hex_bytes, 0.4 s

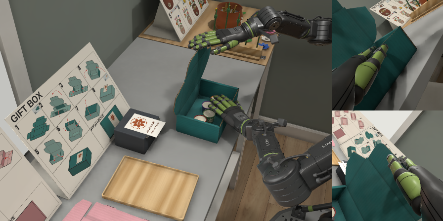R 171 729 1109, -45 89 -12, -85 -46 -25, 31, tips 56 104 74, 27 146 93, 5 154 102, -17 144 98, -40 123 85. L 234 945 1030, -23 87 43, 38 49 -78, 31, tips 55 -104 74, 26 -146 94, 4 -153 102, -18 -145 97, -40 -123 85. Base. Camera 948, 1 65 76, 100 -1 0

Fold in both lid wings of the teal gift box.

91066E848800800800B068008008008018027FD80080080080080080080080080080A8027F7800800800B97800800800800800800800800800800800800800800800800800800
